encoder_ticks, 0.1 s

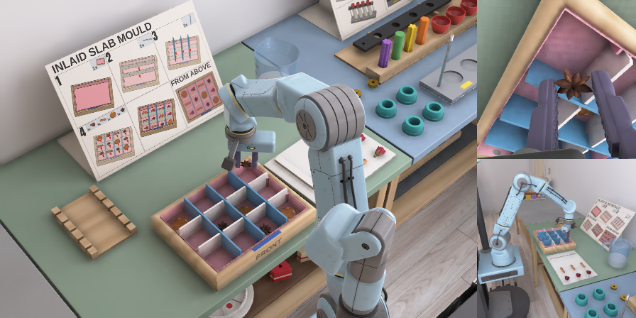R joints 21 20 11 107 -22 62 20, 504 -100 865, 0 0 -100, -70 -71 0, 27. Torso joints 339. Base. Camera -341 642 2014, 53 -46 -71, -65 -76 0
2288,2274,2172,3267,1800,2758,2273,27,339,0,0,2048

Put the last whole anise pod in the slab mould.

2289,2277,2171,3271,1803,2749,2275,24,339,0,0,2048
